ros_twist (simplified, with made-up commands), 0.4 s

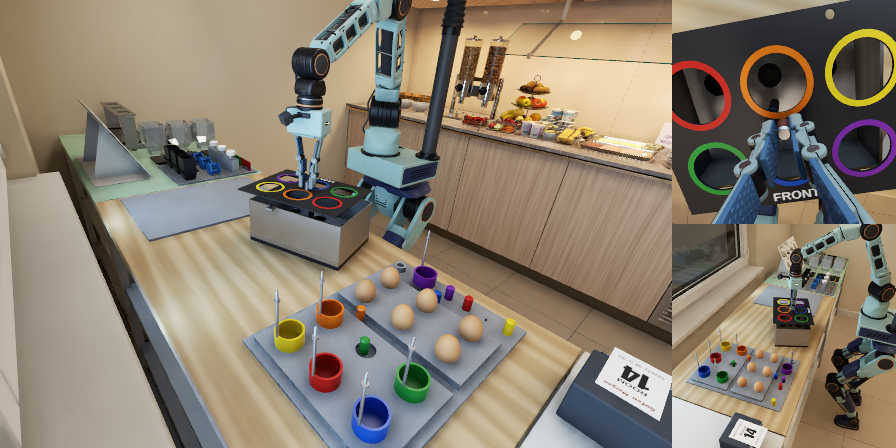R 481 151 182, 0 0 -100, 45 -89 0, 15. Base. Camera 1002 846 491, -60 -66 -45, -76 65 7

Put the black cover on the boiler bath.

twist: {linear: {x: -0.014, y: 0.034, z: -0.042}, angular: {x: 0.00, y: 0.02, z: 0.00}}
gripper: {position: 0.000}
cmd_vel: {linear: {x: 0.000, y: 0.000}, angular: {z: 0.000}}
